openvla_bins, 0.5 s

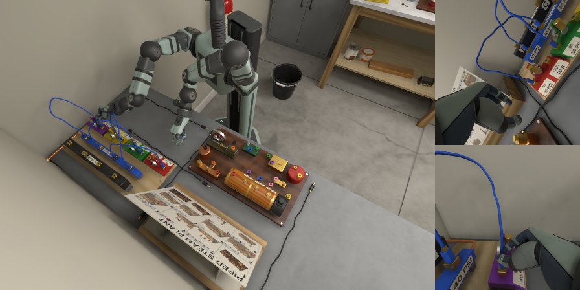R -595 -120 1159, -58 76 30, -64 -65 41, 0, tips 13 32 105, 13 49 105, 5 36 62, -8 34 56. L -160 -18 1002, 13 74 66, 56 -61 56, 14, tips 13 -21 104, 13 -58 105, 5 -36 62, -9 -34 56. Base. Camera 994, -5 -51 -86

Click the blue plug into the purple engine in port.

129 133 135 128 128 128 0 129 142 122 130 114 122 128 128 126 128 128 126 128 128 128 128 128 128 44 128 128 128 128 128 128 128 128 128 128 128 128 128 128 128
